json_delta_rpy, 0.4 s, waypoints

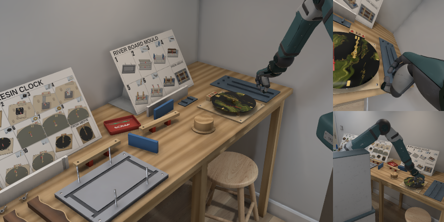R -85 -594 929, -2 -5 -100, -25 -97 5, 4, tips 18 33 106, 18 61 108, 6 43 74. Base. Camera 1028 590 1682, -41 -78 -48, -88 47 0

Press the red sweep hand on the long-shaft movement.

{"arm": {"position": {"x": 0.1, "y": 0.7, "z": -0.2}, "rotation": {"roll": 0.0, "pitch": -0.1, "yaw": 0.1}, "grip": 0.04, "thumb": {"thumb_x": 0.0, "thumb_y": -0.2, "thumb_z": 0.0}, "index": {"index_x": -0.4, "index_y": 0.1, "index_z": 0.0}, "middle": {"middle_x": 0.4, "middle_y": 0.1, "middle_z": -0.6}}, "base": {"forward": 117.9, "left": -5.0, "turn_left": -5.2}}
